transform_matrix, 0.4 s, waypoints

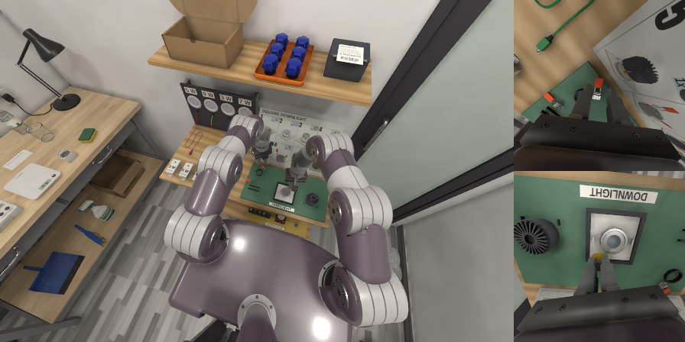R 468 -17 918, 1 0 -100, -27 96 -1, 12. L 561 176 910, 0 0 -100, 69 -72 0, 29. Base. Camera 9 22 1763, 49 16 -86, 31 -95 0
right matrix: -0.962 -0.273 0.007 0.468 -0.273 0.962 -0.003 -0.017 -0.005 -0.005 -1.000 0.918; gripper: 0.012
left matrix: 0.722 0.692 0.001 0.561 0.692 -0.722 -0.002 0.176 -0.001 0.003 -1.000 0.910; gripper: 0.029
base: 0.000 0.000 0.000

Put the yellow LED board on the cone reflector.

right matrix: -0.962 -0.275 -0.001 0.433 -0.275 0.962 -0.001 0.007 0.002 -0.001 -1.000 0.918; gripper: 0.000
left matrix: 0.722 0.692 0.002 0.562 0.692 -0.722 -0.002 0.176 0.000 0.003 -1.000 0.910
